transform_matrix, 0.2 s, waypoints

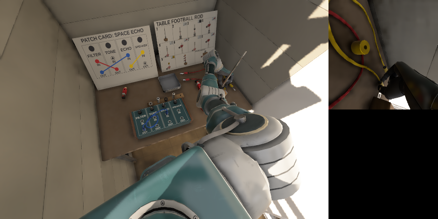R 339 -627 755, -63 18 -76, -25 -97 -3, 0, tips 15 37 124, 16 59 125, 6 44 71, -10 40 62, -21 39 56. Head -30 63. Camera 108 -37 1398, 39 -22 -89, -50 -87 0
matrix: 0.739 -0.246 -0.627 0.339 -0.169 -0.969 0.181 -0.627 -0.652 -0.028 -0.758 0.755; gripper: 0.000; thumb: 0.015 0.037 0.124; index: 0.016 0.059 0.125; middle: 0.006 0.044 0.071; ring: -0.010 0.040 0.062; little: -0.021 0.039 0.056
head: -0.522 1.098

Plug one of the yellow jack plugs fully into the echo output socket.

matrix: 0.740 -0.245 -0.626 0.338 -0.168 -0.969 0.181 -0.627 -0.651 -0.029 -0.758 0.768; thumb: 0.017 0.051 0.119; index: 0.018 0.044 0.119; middle: 0.006 0.044 0.068; ring: -0.010 0.040 0.059; little: -0.020 0.040 0.054
